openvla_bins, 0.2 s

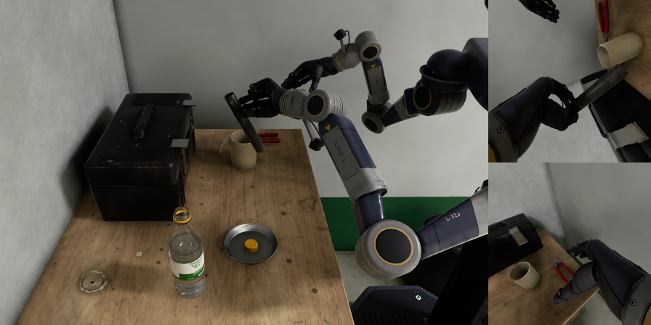R 165 -223 1164, -56 83 5, -61 -45 65, 96, tips 15 -10 124, 21 103 125, 4 103 125, -12 104 121, -28 103 103. L -8 -131 927, -94 17 29, -15 58 -80, 20, tips 15 -28 124, 23 -63 125, 6 -63 125, -10 -42 56, -22 -42 50. Camera 663, 0 -82 -57

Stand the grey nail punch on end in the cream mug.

128 128 128 128 128 128 255 128 128 128 128 128 128 128 128 128 128 128 128 128 128 128 121 100 160 129 117 149 15 128 128 128 128 128 128 128 128 128 128 128 128 128 128 128
